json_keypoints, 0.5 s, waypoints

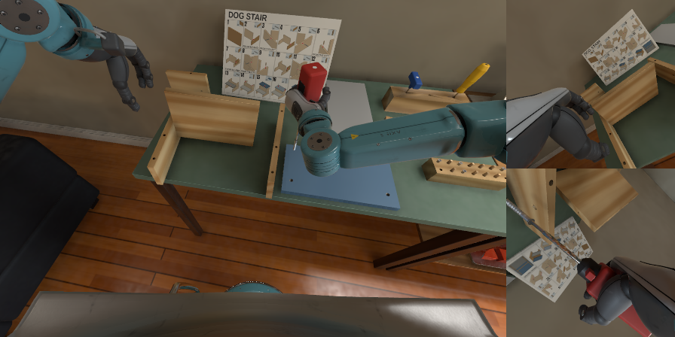R 583 -146 1056, 81 -59 -4, 59 81 3, 0, tips 10 24 123, 20 40 108, 6 30 86. L 496 239 1103, 1 0 -100, -100 1 -1, 59, tips 15 -10 124, 21 -84 125, 4 -83 125. Base. Camera 134 1 1366, 56 1 -83, 2 -100 0
{"right": {"points": [486.0, -76.1, 1060.8, 577.3, -154.4, 1055.5, 589.0, -138.3, 1056.1], "thumb": [10.5, 23.5, 122.5], "index": [20.3, 40.4, 108.1], "middle": [5.6, 30.4, 86.3]}, "left": {"points": [495.0, 239.4, 1222.7, 456.5, 239.5, 1102.5, 535.0, 239.0, 1103.0], "thumb": [14.8, -9.8, 124.1], "index": [20.8, -83.6, 125.4], "middle": [4.4, -83.0, 125.0]}, "base": [0.0, 0.0, 0.000]}

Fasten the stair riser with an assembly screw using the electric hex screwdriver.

{"right": {"points": [503.6, -102.5, 1085.2, 584.1, -191.0, 1071.8, 597.8, -176.6, 1073.8], "thumb": [10.9, 51.8, 117.3], "index": [20.3, 31.9, 102.8], "middle": [6.8, 23.8, 70.9]}, "left": {"points": [532.2, 205.5, 1200.0, 494.0, 210.0, 1079.8, 572.5, 208.0, 1080.4], "thumb": [14.9, -9.8, 124.2], "middle": [4.5, -83.2, 125.1]}, "base": [0.0, 0.1, 0.000]}
